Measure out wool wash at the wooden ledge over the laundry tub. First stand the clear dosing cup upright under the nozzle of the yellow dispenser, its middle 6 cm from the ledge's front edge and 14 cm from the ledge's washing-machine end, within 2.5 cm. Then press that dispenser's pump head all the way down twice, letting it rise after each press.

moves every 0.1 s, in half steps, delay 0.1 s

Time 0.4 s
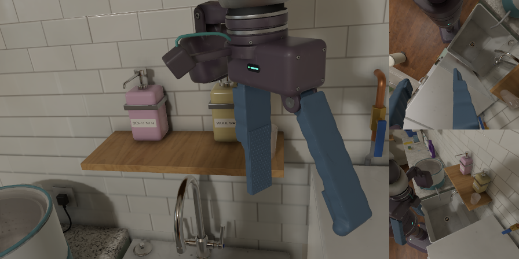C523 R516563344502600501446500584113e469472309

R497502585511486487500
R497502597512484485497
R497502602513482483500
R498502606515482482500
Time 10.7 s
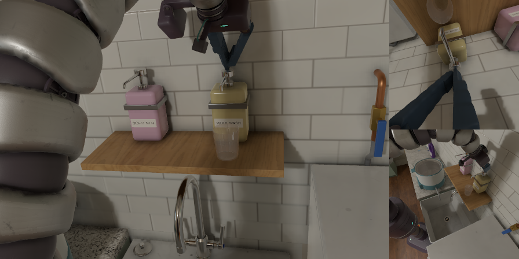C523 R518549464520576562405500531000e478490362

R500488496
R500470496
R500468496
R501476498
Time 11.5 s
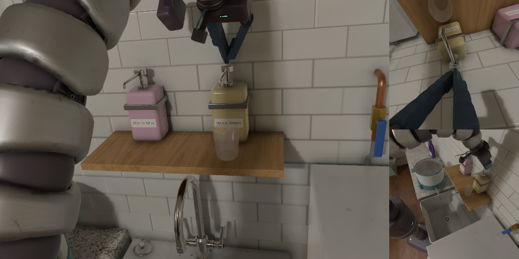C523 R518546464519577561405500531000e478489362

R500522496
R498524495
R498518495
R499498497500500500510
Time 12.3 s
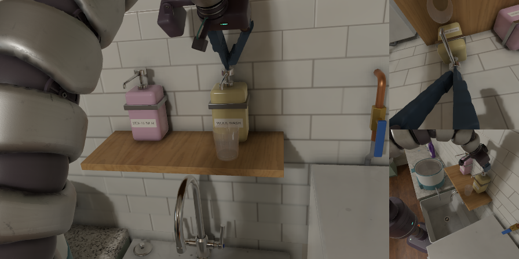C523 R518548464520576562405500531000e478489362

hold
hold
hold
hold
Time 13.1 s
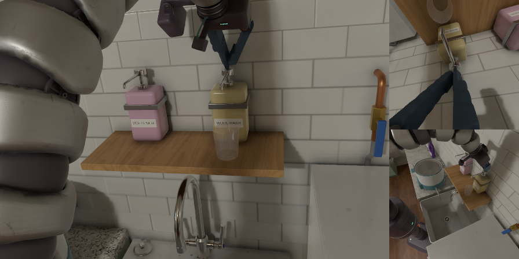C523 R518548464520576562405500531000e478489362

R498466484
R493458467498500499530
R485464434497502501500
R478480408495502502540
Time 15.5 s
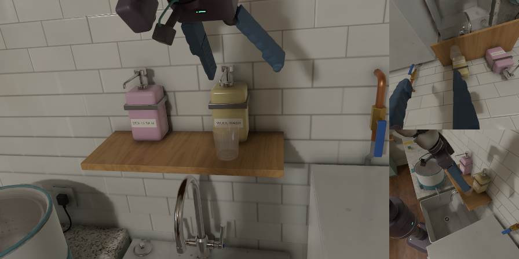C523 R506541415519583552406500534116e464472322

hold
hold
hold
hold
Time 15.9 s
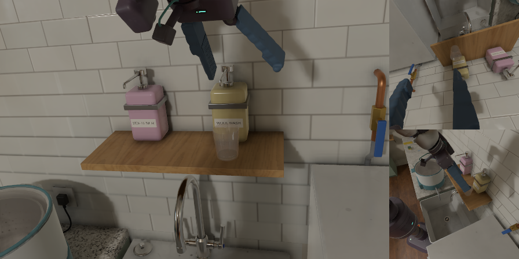C523 R506541415519583552406500534116e464472322

done
